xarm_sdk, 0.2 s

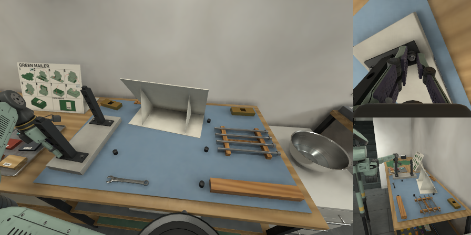R 568 519 69, -3 -18 -98, 57 81 -16, 16. Base. Camera 240 3 557, 75 3 -66, 3 -100 0
arm.set_servo_cartesian([568.5, 518.6, 68.6, -170.5, 4.7, 145.8])
arm.set_gripper_position(116)
base.move(0.0, 0.0, 0.0)

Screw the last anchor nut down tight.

arm.set_servo_cartesian([569.4, 520.7, 68.3, -169.6, -0.1, 173.1])
arm.set_gripper_position(123)
base.move(-0.1, -0.1, 0.0)
